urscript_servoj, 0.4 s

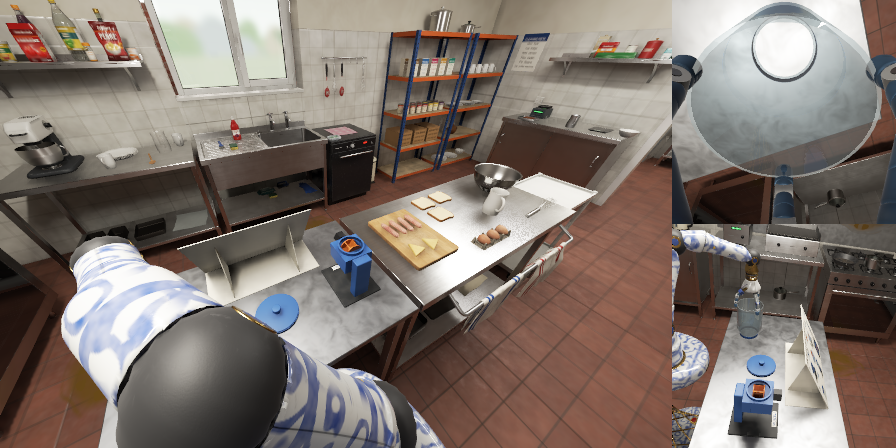R joints 96 -24 124 96 21 71 -101, 393 294 213, 1 0 -100, -57 82 0, 128, tips 0 -72 148, 63 36 148, -62 36 148. Torso joints 576. Base. Camera 16 109 714, 69 -39 -61, -49 -87 0
servoj([1.6677, -0.4241, 2.1595, 1.6714, 0.3697, 1.2396, -1.7674])
rq_move(25)
set_thumb([0.000, -0.072, 0.148])
set_index([0.063, 0.036, 0.148])
set_middle([-0.062, 0.036, 0.148])
set_torso([0.576])
set_base([0.000, 0.000, 0.0000])

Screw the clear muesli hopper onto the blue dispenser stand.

servoj([1.6599, -0.4099, 2.1445, 1.6305, 0.3560, 1.2905, -1.7550])
rq_move(52)
set_thumb([0.000, -0.046, 0.150])
set_index([0.025, 0.013, 0.148])
set_middle([-0.026, 0.014, 0.148])
